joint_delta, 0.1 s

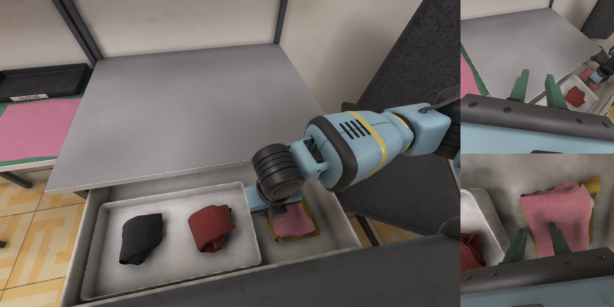R joints 114 35 -103 128 71 -88 95, 370 -143 28, 1 -12 -99, 1 -99 12, 40. L joints 105 95 -53 135 108 -41 -5, 461 284 332, 61 -61 -51, -70 -71 1, 30. Torso joints 262. Base. Head -10 55. Camera 228 -13 510, 56 -10 -82, -17 -98 0

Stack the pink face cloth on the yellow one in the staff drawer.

R500504500502499500499489 B500500500
